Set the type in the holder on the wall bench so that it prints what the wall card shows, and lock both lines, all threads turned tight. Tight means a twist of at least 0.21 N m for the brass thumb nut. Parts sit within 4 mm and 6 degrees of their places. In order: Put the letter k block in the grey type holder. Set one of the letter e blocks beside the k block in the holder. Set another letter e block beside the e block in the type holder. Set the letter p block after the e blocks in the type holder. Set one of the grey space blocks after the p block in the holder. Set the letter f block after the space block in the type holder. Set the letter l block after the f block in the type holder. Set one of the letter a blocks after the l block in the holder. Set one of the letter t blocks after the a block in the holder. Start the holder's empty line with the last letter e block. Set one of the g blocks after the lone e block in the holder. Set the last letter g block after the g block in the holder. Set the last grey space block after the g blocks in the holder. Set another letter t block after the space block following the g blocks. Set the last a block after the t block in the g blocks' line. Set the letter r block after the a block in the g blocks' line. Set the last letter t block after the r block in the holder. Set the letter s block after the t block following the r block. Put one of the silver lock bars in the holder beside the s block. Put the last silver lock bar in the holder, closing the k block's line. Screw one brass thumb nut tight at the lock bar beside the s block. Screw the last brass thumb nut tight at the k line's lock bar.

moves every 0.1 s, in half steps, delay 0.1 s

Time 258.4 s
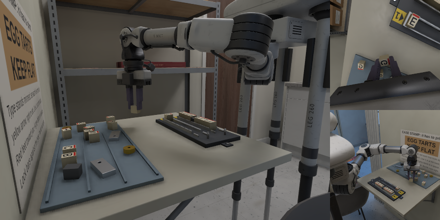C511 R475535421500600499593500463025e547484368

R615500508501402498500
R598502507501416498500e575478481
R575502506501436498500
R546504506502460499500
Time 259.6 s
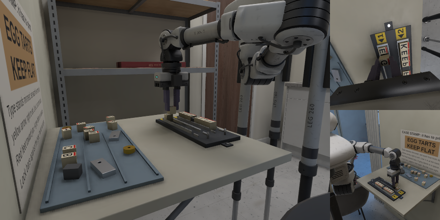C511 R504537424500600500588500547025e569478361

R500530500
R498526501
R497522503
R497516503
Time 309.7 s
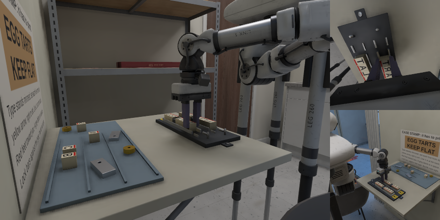C511 R518544397500600500411500454025e600476361

hold
hold
R500502500
hold
hold
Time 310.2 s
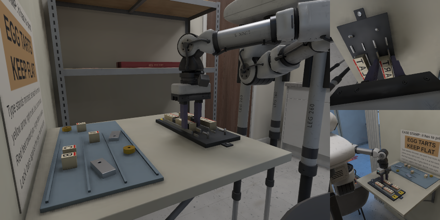C511 R518544397500600500411500454035e599477361

R500490500
R500470500
R496462501
R489468501
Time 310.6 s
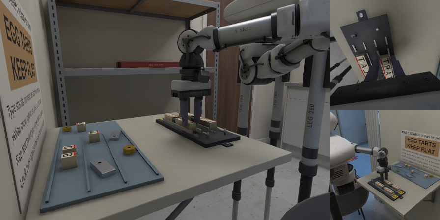C511 R518541397500600500411500454035e600475361

R468482503
R440490505
R410494508500498500500
R386498511e382502502
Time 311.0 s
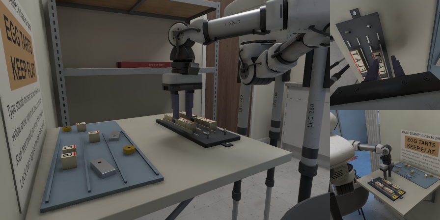C511 R509537398500600500411500454035e593473361

R373500513e372508509
R366500513500498500500e371510517
R366500513
R366500513499498502500
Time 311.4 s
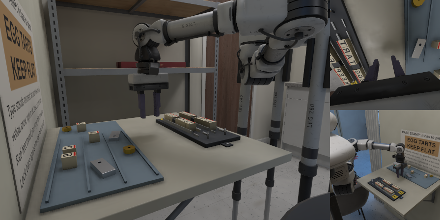C511 R483537400501600500412501452035e568474363

R367500512
R367500512499498502500
R367500512499498502500
R367500512499498502500
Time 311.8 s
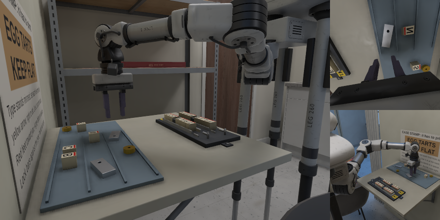C511 R456537403501600500413501451035e543476372

R379504511499498502500
R403512508499498502500
R436514505
R464512502
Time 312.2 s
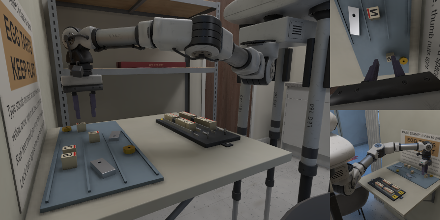C511 R434538405501600500413501450035e523481387

R484510499
R494508498
R498506499
hold
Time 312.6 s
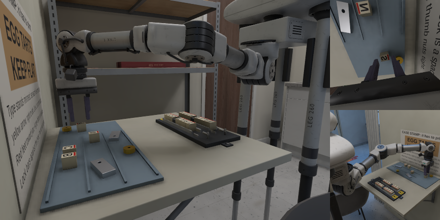C511 R430540405501600500413501450035e519483390

hold
hold
R501514498
R501526496
R502528499
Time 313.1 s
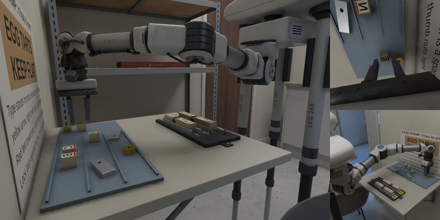C511 R430542405500600500413500450035e519484390

R500520500500500500482
R500512500
hold
hold
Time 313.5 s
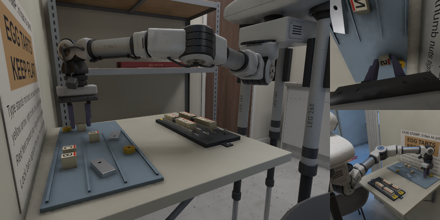C511 R431546405500600500413500450033e519486389

hold
hold
R500494500
R500472500
R502450501
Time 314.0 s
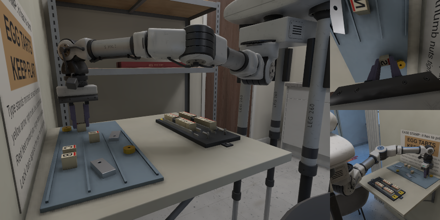C511 R431545405500600500413500450025e519486389

R506450500500506500500
R515464498500516500500
R535480494500536500500
R557488490500558500500
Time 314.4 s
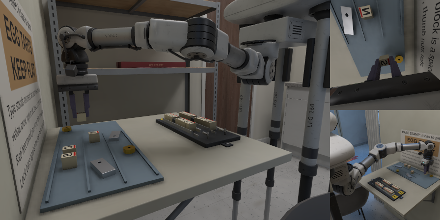C511 R432536405500600500411500454025e521481389

R581494487500582500500
R596496486500598500500e580502430
R603500485500604500500
R605500484501606498500
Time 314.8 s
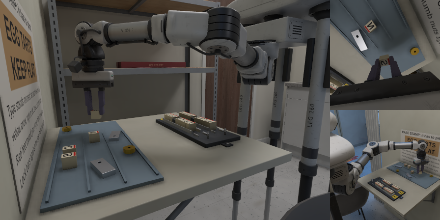C511 R447535402499600499400499506025e534479377

R605500484501606498490
R605502484501606498500
R605502486501608498500
R605502486499608498500
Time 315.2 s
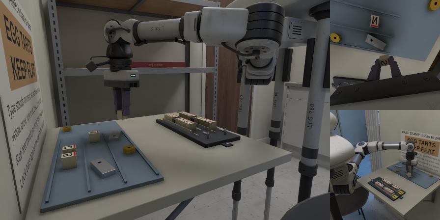C511 R468535399499600500431499572025e552481366

R605500484501606498500
R605500484501606498500
R605500484501608498500e593538476
R605502486501608498500e596540481
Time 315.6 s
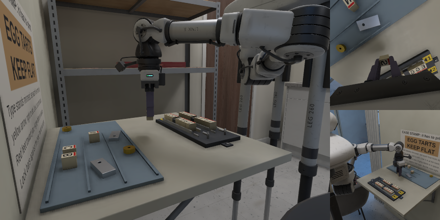C511 R490535396500600500499500600025e571485359

R605502484501606498500e605512492
R603502485499602498500e607502499
R585502488500586500500e589510504
R564504490501566498500e567506506
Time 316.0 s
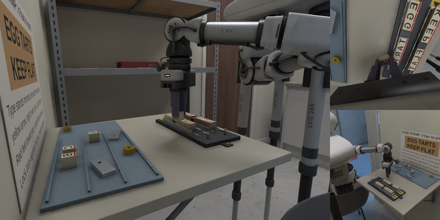C511 R511535394500600500567500574025e592489357

R538506493501540498500e544492507
R520506498501522498500e523482507
R508506500e511490504
R502508501
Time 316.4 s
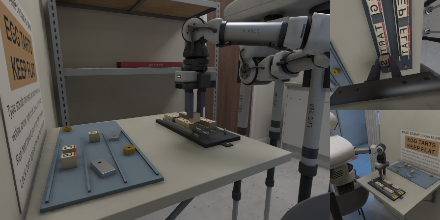C511 R520536392500600500588500548025e603489358

hold
hold
hold
R500510500
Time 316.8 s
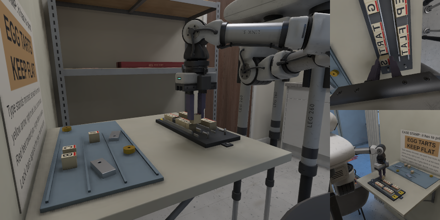C511 R520537392500600500588500547025e603489358

R500522500
R500528500
R499528502
R497522503499500502500
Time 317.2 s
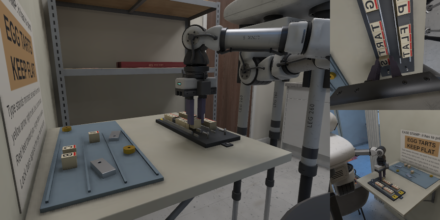C511 R520541392500600500588500547025e603490358

R497516503
R499510502
R500506500
hold
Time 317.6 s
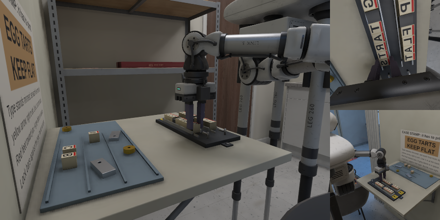C511 R520544393500600500588500547025e603492358

hold
R500500500
hold
R500500500500500500510
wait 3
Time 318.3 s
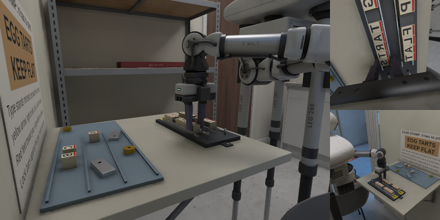C511 R520544393500600500588500547035e603492358

R500498500
R500480500
R500464500
R492464500500502500500
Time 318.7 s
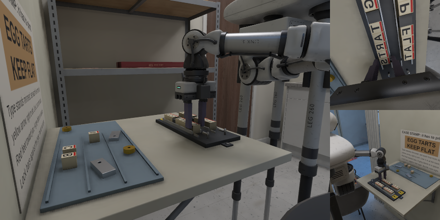C511 R520542393500600500588500547035e603492358

R480476498500504500500
R456486495500508500500
R430492491500512500500
R401496489500516500500
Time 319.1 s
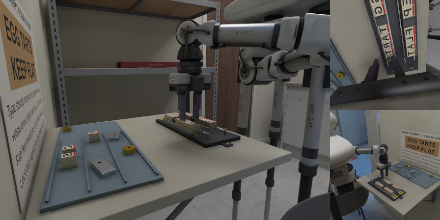C511 R514537392500600500590500543035e599489358

R381498487500520500500
R372500486498522499500
R371500486498522499500
R371500486499522502500
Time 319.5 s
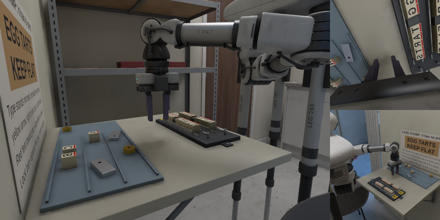C511 R490537389501600500595499530035e577488358

R375502485499522502500
R395510487499518502500
R421514491499514502500
R454514494499510502500
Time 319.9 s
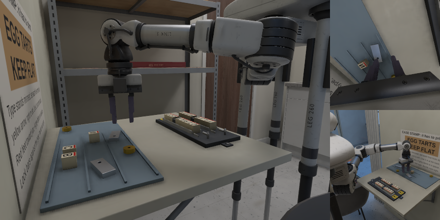C511 R467538387501600500599499517035e555488363

R476510497
R490508497
R496506499
R500504500
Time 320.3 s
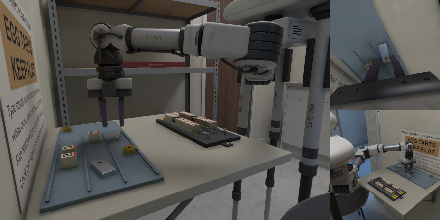C511 R462540386500600500599500513035e549490365

hold
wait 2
R500512500
R502526501
R502534501
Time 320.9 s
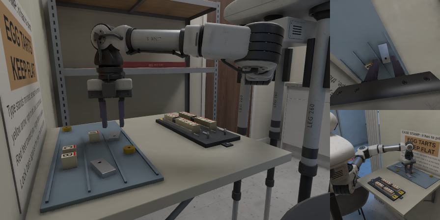C511 R462541386500600500599500513035e549490365

R500532500
R500524500
R500516500
R500508500
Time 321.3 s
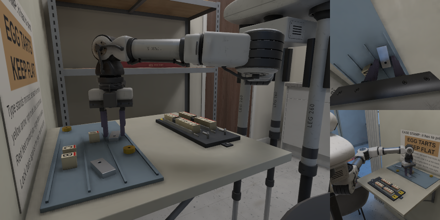C511 R462547386500600500599500513035e549493365

hold
R500502500500500500479
hold
hold
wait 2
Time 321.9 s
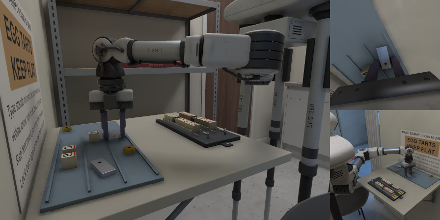C511 R462548386500600500599500513035e550494364

hold
hold
hold
R500472500
R502446501
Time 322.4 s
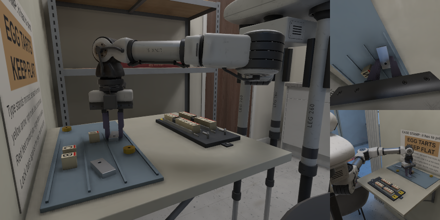C511 R462548386500600500599500513025e550494365

R506442500
R517462499500498500500
R541478496500494500500
R564488495500490500500
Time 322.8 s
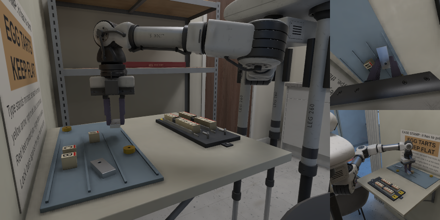C511 R464538386500600500599500514025e551489365

R590494492500486500500
R605498492500482500500e597506471
R614500491502482499500e606510474
R616500491502482499500e610504481
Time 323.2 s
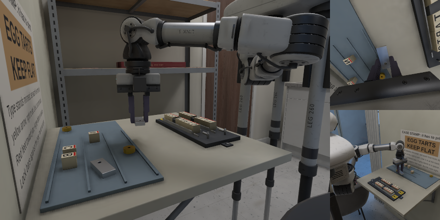C511 R483537384499600499597501525025e567488359

R617500492501482498500
R617502492501482498500
R616502490501482498500
R612500490501482498500
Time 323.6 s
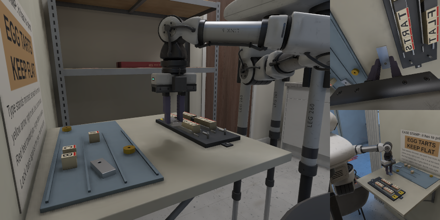C511 R507537383499600500593501537025e590489357

R594500493501484498500
R570502496501488498500
R543506496
R521508498500496500500
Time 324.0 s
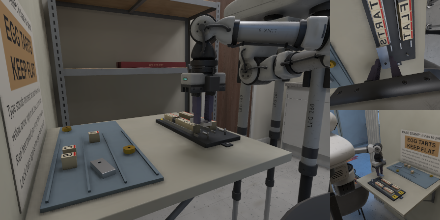C511 R524537382500600500589500546025e610490360

R509508499
R502508499
R500506500
R498504499
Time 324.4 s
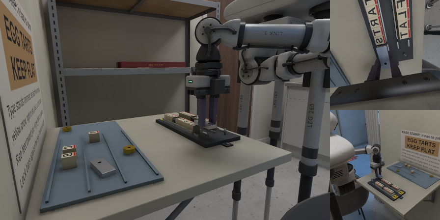C511 R526539381500600500588500547025e613491360

R500502500
hold
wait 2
R500502500
R500506500
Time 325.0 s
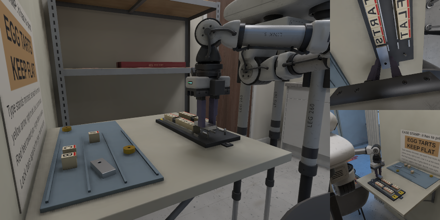C511 R526539381500600500588500547025e613491360

R499510502
R500512500
R500512500
R500512500
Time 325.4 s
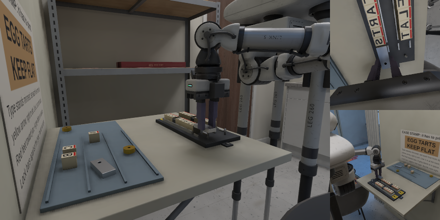C511 R526541381500600500588501547025e613492360

R500512500
R500512500
R500510500
R500508500
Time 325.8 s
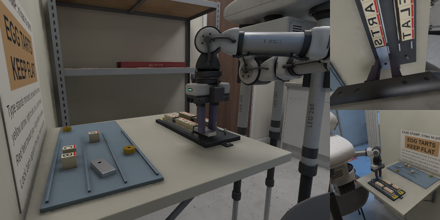C511 R526544381500600500588500547025e614493360

R500508500
R500508500
R500508500
R500508500
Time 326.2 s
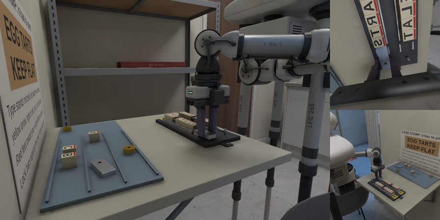C511 R526546381500600500588500547025e614494360

R500506500
R500504500
hold
hold
R500500500501500498510
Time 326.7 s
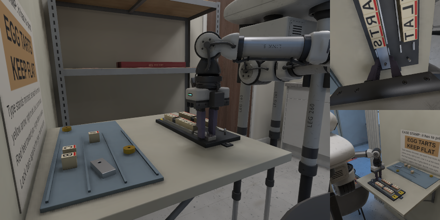C511 R526547381500600500588501547025e614495360

hold
hold
hold
hold
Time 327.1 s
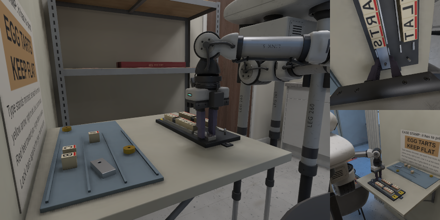C511 R526547381500600500588500547032e613495360

hold
R500486500
R500458500
R496446499
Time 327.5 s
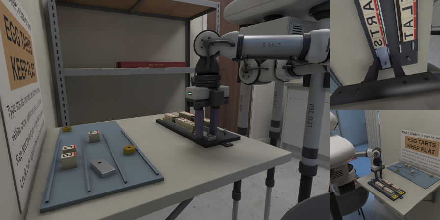C511 R526545381500600500588500547035e613494360

R489460495
R474480484500498500500
R451490468500496500500
R427494452500492500500
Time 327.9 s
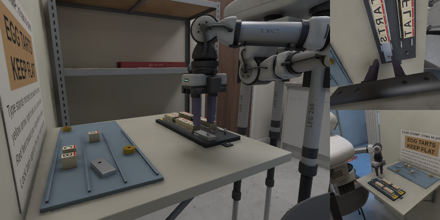C511 R523537379500600500588500548035e611490360

R407498440500490500500
R397500433499490502500
R391500431499490502500
R391500431499490502500
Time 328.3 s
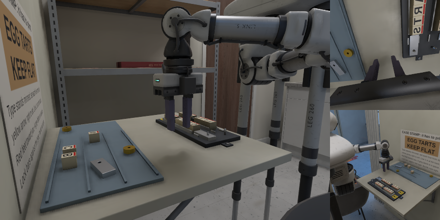C511 R504537367500600500585499553035e595488357

R389500431499490502500
R390500429498490501500
R392500429498490501500
R402504437498490501500
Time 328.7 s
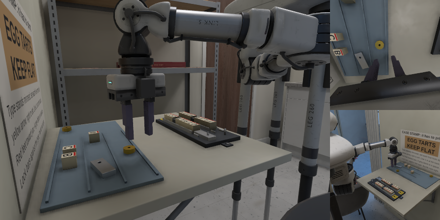C511 R482537352501600501581499559035e574488358

R422512449499492502500
R447514467
R470512480498498501500
R486510490
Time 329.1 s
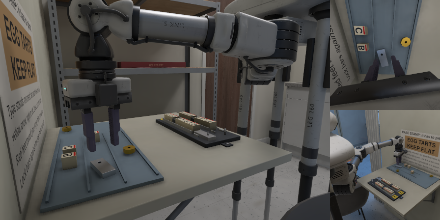C511 R467539343500600501578499563035e556490363

R495508494
R500506500
hold
R500500500
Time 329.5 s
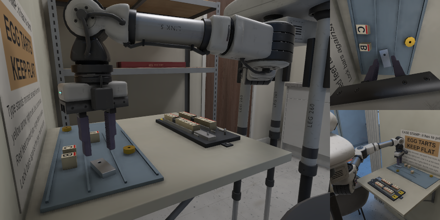C511 R466540343500600500578500563035e554490363

hold
hold
R500512500
R500526500
R500534500
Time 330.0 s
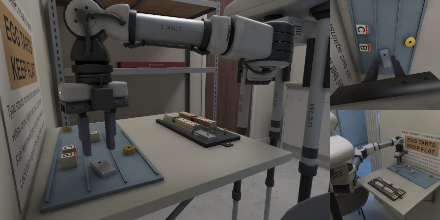C511 R466541343500600500578500563035e554491363

R500532500
R500524500
R501516498
R501508498
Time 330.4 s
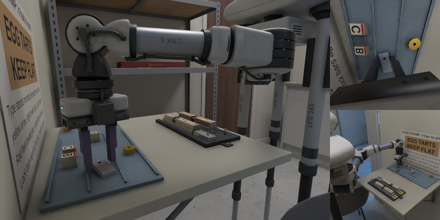C511 R466547343500600500578500563035e554494362

hold
hold
R500500500500500500479
hold
hold
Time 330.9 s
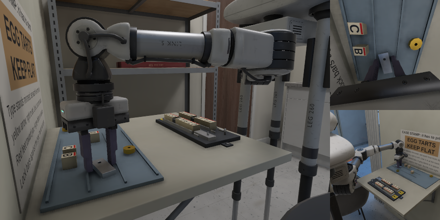C511 R466548342500600500578500563035e554494362

hold
hold
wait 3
R500470500
R501444502
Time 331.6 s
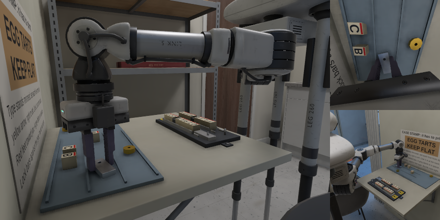C511 R466548342500600500578500563025e554494362

R507444504500494500500
R516466509500484500500
R533482521502462501500
R553488533502438501500e560496481
